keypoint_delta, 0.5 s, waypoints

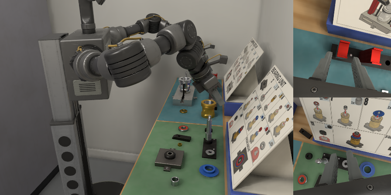R 246 364 847, 53 84 10, 19 0 -98, 19. L 397 480 1610, 49 86 -13, -25 -1 -97, 40. Base. Camera 608, -1 37 93, 100 4 0

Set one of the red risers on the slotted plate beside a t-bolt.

R500500500 L514535496502499506499499493 B500500500
